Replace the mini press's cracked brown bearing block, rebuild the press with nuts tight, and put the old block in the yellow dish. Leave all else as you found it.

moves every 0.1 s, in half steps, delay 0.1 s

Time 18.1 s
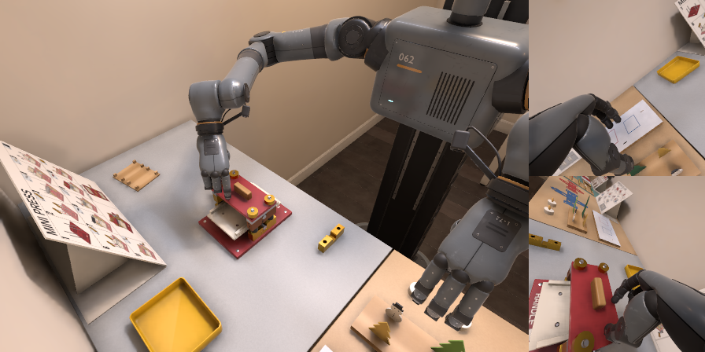C543 R466633387500600501509501400026t511516624i526573625m506544575r487540566e495589492 L556598300500600500571500570058t517490624i527416625m506416624r484415621e661552314

R458502476t493503498
R483502464t506502500
R507496463t511501501
R526496472t511501501
R534498487
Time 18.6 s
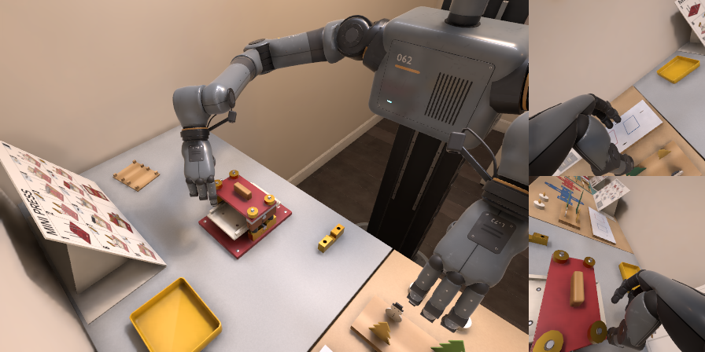C543 R462633379500600500510500400022t512520623i526573625m506544575r487540566e492593484 L555599300500600500571500571058t517490624i527416625m506416624r484415621e661552314

R535500505t505500501
R532502524t505498501
R518502538t505496501 L500500502
R498502543t504493501
R477504538t501491501
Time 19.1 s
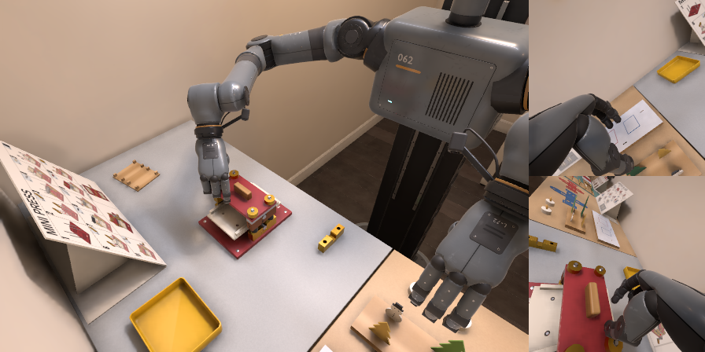C543 R468632383500600500510500401017t521525623i526573625m506544575r487540566e494590490 L555599300500600500571500571058t517490624i527416625m506416624r484415621e661552314

R466504529t498490501
R467500523t495491501
R478496517t493496500
R494496511t496501499
Rt499504499
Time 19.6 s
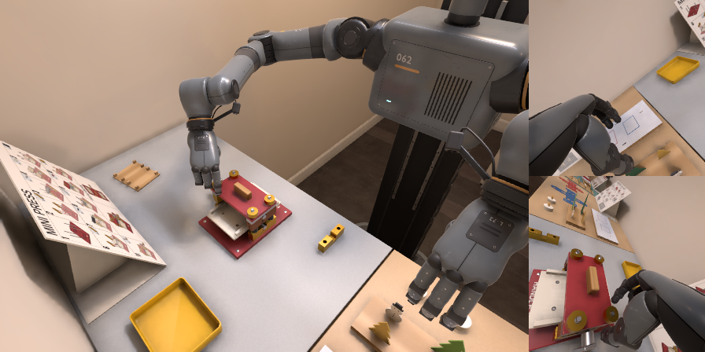C543 R462632389500600500510500400027t517515624i526573625m506544575r487540566e495589493 L554599300500600500571500570058t517490624i527416625m506416624r484415621e661552314

R502500500 L504498499
hold
R501502496
R505504491t500501500
R506504485
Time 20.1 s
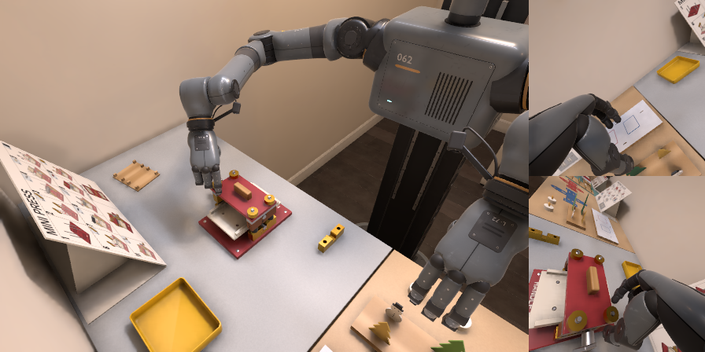C543 R463633388500600500510500400023t517519623i526573625m506544575r487540566e495589492 L554599300500600500571500571058t517490624i527416625m506416624r484415621e661552314

R491502479
R479500471
R484500462
R502500459t500506500 L498502498
R523500466t501507500
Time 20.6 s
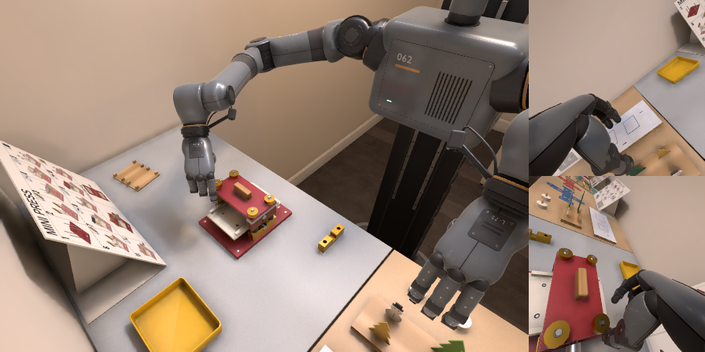C543 R460633381500600500510500400027t515515623i526573625m506544575r487540566e492592485 L554599300500600500571500570058t517490624i527416625m506416624r484415621e661552314

R538498482t502508500
R543498504t504506500
R536500523t505502500e509484533
R516502538t504498500
R496502541t503495501
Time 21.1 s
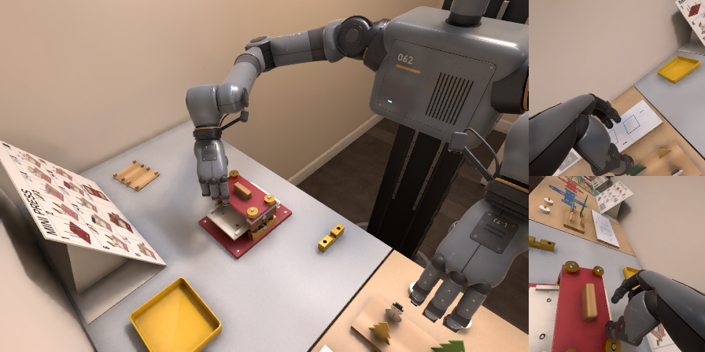C543 R468632382500600500510500400015t519527623i526573625m506544575r487540566e494590489 L555599300500600500571500571058t517490624i527416625m506416624r484415621e661552314

R476502532t500493501
R462502518t497491501 L496500501
R458502500t494491501
R457502482t492492501
R475502465t492500500
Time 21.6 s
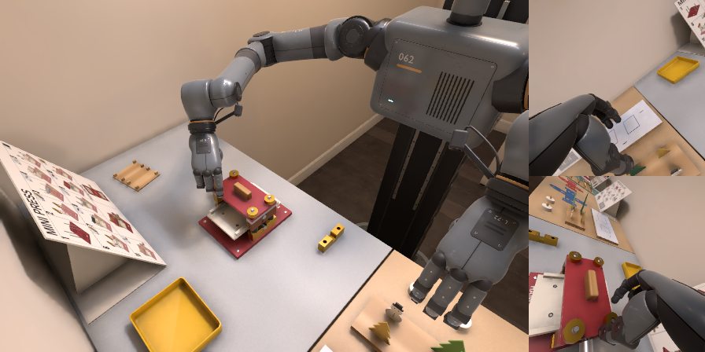C543 R461632385500600500509500400029t519513624i526573625m506544575r487540566e493590489 L554598300500600500571500570058t517490624i527416625m506416624r484415621e661552314

R500502460t495504499
R523498466t496504499 L506500497
R538498482t499505499
R539498504t502503500
R532502524
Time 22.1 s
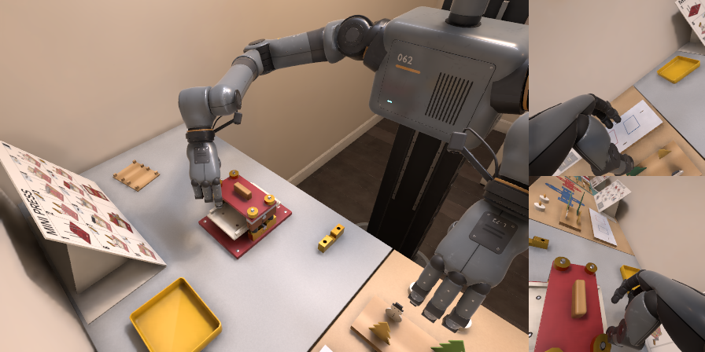C543 R466633378500600500510500401019t513523623i526573625m506544575r487540566e492592485 L555599300500600500571500571058t517490624i527416625m506416624r484415621e661552314

R514502540t503497501 L498500502
R494502543t503494501 L498500502
R475502536t500491501
R464502528t498491501
R467498521t495495500
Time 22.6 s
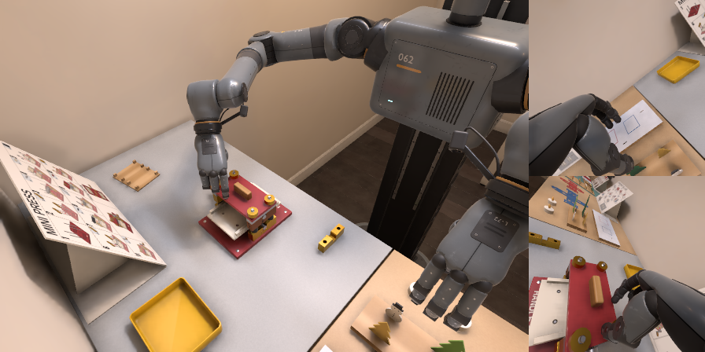C543 R465632387500600500509500400025t519517624i526573625m506544575r487540566e495589492 L555599300500600500571500570058t517490624i527416625m506416624r484415621e661552314

R480498515
R495496509t499502500
Rt500503500
Rt501503500
L500500500
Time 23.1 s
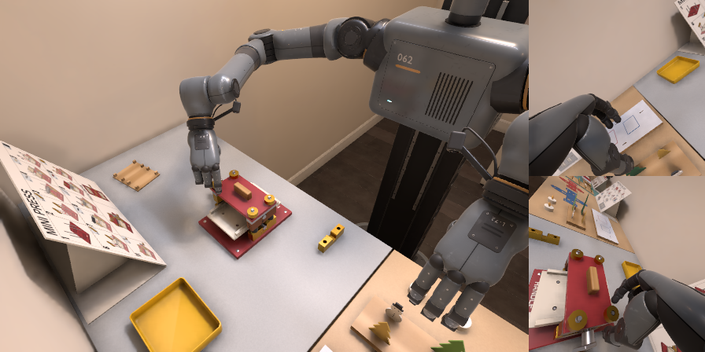C543 R463632389500600500510500400024t516518624i526573625m506544575r487540566e495588493 L555599300500600500571500570058t517490624i527416625m506416624r484415621e661552314

hold
Rt500501500
R500502498t500505500i500496500
hold
R500502500t500505500i500496500
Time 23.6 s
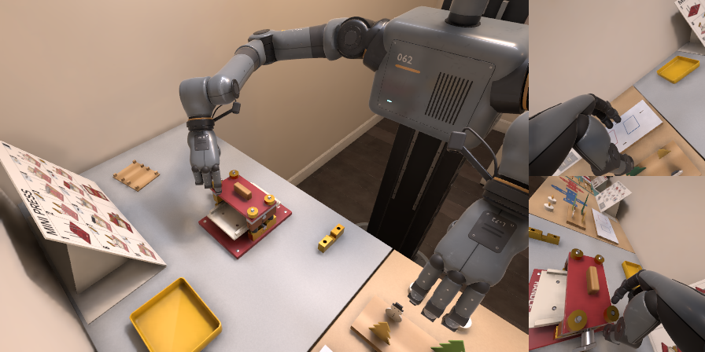C543 R462632389500600500510500400018t517522624i526570625m506544575r487540566e495588493 L555599300500600500571500571058t517490624i527416625m506416624r484415621e661552314

Rt500504500i500496500 L498500502
Rt500504500i500496500
Rt500500499i500496500
Rt500499500i500496500
Ri500496500
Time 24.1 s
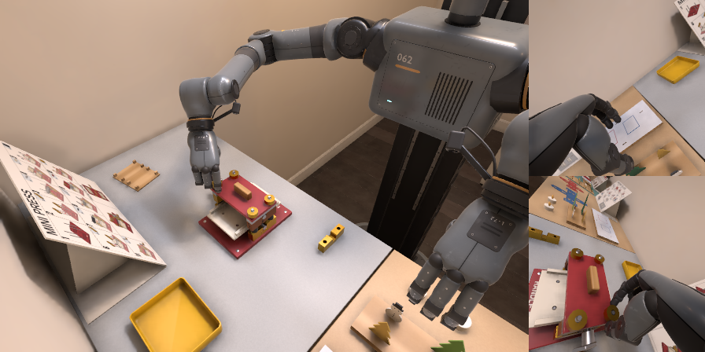C543 R462632389500600500510500400013t517525623i525564625m506544575r487540566e495588493 L554599300500600500571500571058t517490624i527416625m506416624r484415621e661552314

Ri499495500
Ri499495500
R500498500t501505499i500498499m500500499
R500496502t501509498i500495497m500500497r500501498
R500476502i500495498r500500497
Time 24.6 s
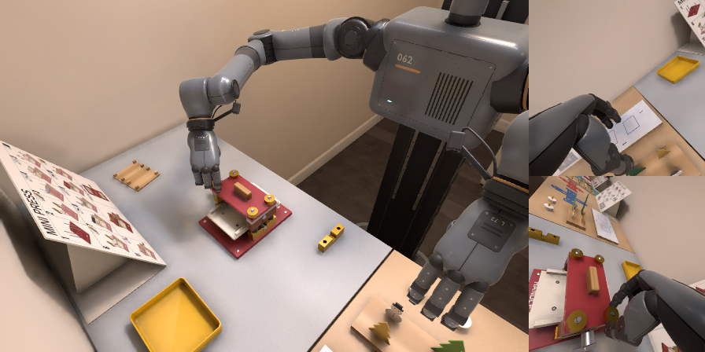C543 R462632389500600500510500400011t517525623i525562625m506544574r487540566e495588493 L554599300500600500571500571058t517490624i527416625m506416624r484415621e661552314

R500452500i500493498m500500497r500500497
R490456498500504500500m500500497r500500497
R475478498500508500500t501506499m500500497r500500497
R459510496500512500500m500500497r500500497
R443540494500518500500
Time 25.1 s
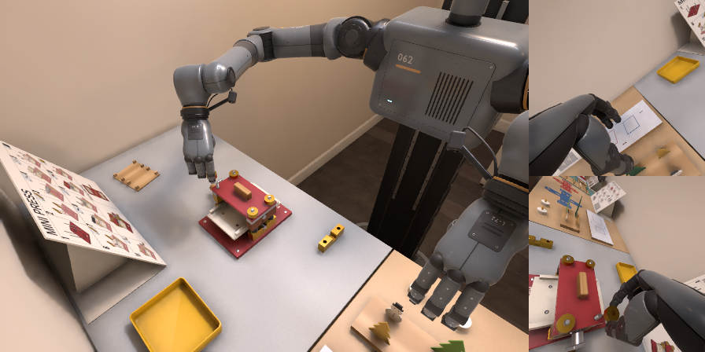C543 R458626388500600500504500400010t516526623i525561625m506544569r487540561e494586491 L554599300500600500571500571058t517490624i527416625m506416624r484415621e661552314

R436560493500522500500m500500497r500501498
R439572495500522500500
R447578494500522500500
R455584495500524502500
R469580497500522502500
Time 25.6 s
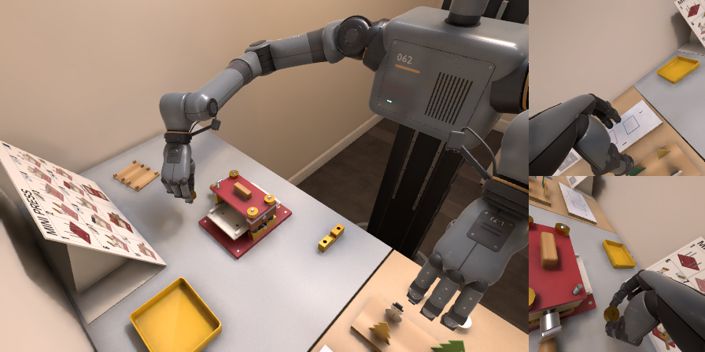C543 R442645387501600500483501401010t516526623i525561625m506544566r487541559e493596484 L554599300500600500571500571058t517490624i527416625m506416624r484415621e661552314

R484570500500516502500
R494554501498510502500
R498538500
R500520500
hold
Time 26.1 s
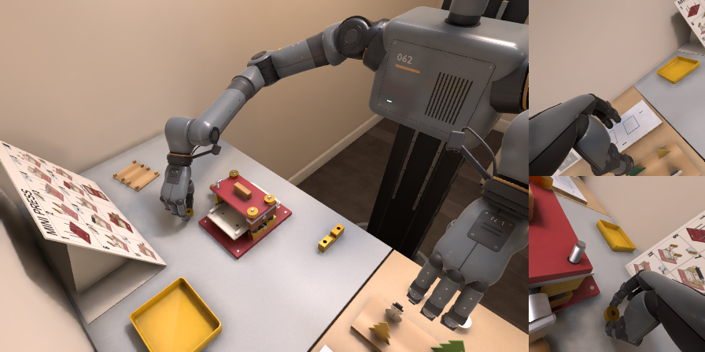C543 R439657386500600500475500403010t516526623i525561624m506544566r487541559e495601482 L554599300500600500571500571058t517490624i527416625m506416624r484415621e661552314

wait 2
Rt502505499i500496499m500500499r500501499
Rt500501500i500499500m500500499r500501500
R500502502t500499500i500501500m500500501r500499500
R500498500t500499500i500502500m500500501r500499501
R500480500t500498500i500502500e494484503
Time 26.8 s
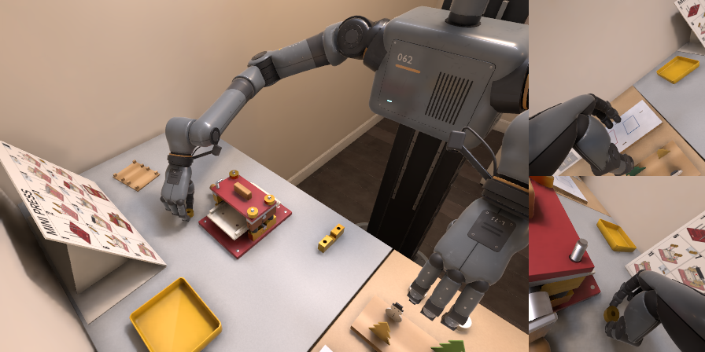C543 R439657387500600500475500403012t516524623i525562625m506544566r487541559e495601483 L554599300500600500571500571058t517490624i527416625m506416624r484415621e661552314

R502456498500502500500t500498500i500503500
R512438496500514500500t501494500i501509500m500500502r500500502
R523428491500526500500t501491500i501513500m500500505r500499504
R534424487500532500500t501493500m500500506r500499505 L502498500
R542422482500534500500t500497500m500500505r500500505
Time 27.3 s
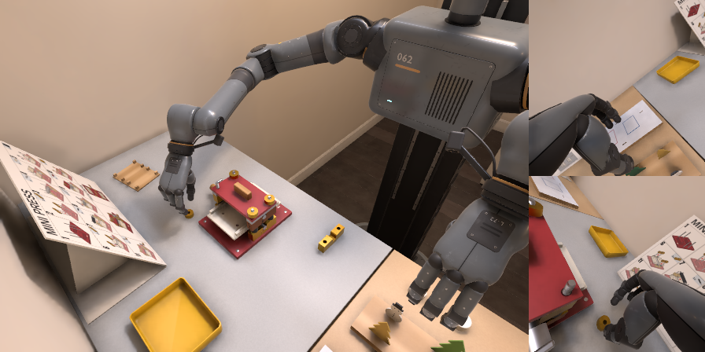C543 R443643385500600500463500407025t516517623i526573625m506544570r487540562e494595487 L554599300500600500571500570058t517490624i527416625m506416624r484415621e661552314

R549428478500536500500m500500503
R557434475500536500500m500500502r500500502
R567446472498536498500
R574460469498536498500m500500501
R580474466500536500500
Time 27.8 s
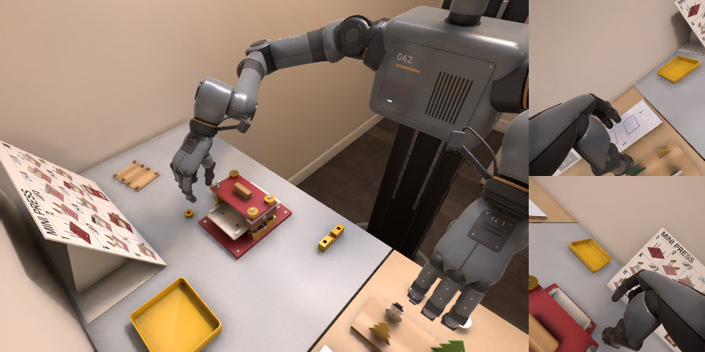C543 R458626379500600500434500425028t516516623i526577625m506544574r487540566e493595484 L554599300500600500571500571058t517490624i527416625m506416624r484415621e661552314

R581486464500536500500
R583496463500536498500e491524439
R584504465500534498500
R572506471500530500500 L500500500
R557506477500524500500
